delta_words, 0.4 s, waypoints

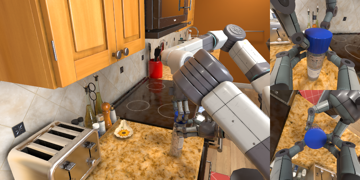R 167 411 703, 0 100 0, 18 0 -98, 39, tips 0 -28 144, 12 33 146, -12 24 145. L 175 457 700, -81 20 56, 57 1 82, 42, tips 0 32 146, 12 -27 145, -12 -27 145. Camera 610, -1 38 93, 100 4 0

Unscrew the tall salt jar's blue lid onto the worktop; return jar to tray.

R right 2 down 1 away 1 ccw 3 close 15t500538482i500462486m500476490 L left 2 down 2 cw 1 close 15t500455477i500527493m500527492
